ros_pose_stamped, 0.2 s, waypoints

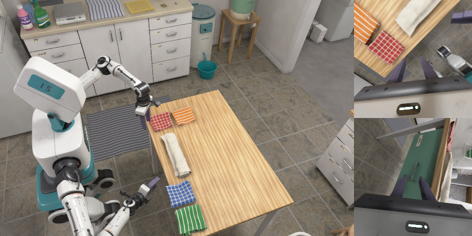R 428 -206 724, 65 58 -49, 48 18 86, 43. L 464 69 912, 0 0 -100, -60 -80 0, 51. Base. Camera 290 -924 2077, 23 63 -75, 94 -33 1
right_pose: {position: {x: 0.4276, y: -0.2060, z: 0.7239}, orientation: {x: 0.425, y: 0.750, z: 0.480, w: 0.163}}
right_gripper: {position: 0.0428}
left_pose: {position: {x: 0.4642, y: 0.0687, z: 0.9121}, orientation: {x: 0.949, y: -0.317, z: 0.001, w: 0.000}}
left_gripper: {position: 0.0512}
base: {forward: 0.0000, left: 0.0000, turn_left: 0.000}

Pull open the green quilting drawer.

right_pose: {position: {x: 0.4298, y: -0.2049, z: 0.7183}, orientation: {x: 0.395, y: 0.748, z: 0.499, w: 0.188}}
base: {forward: 0.0001, left: 0.0000, turn_left: 0.000}
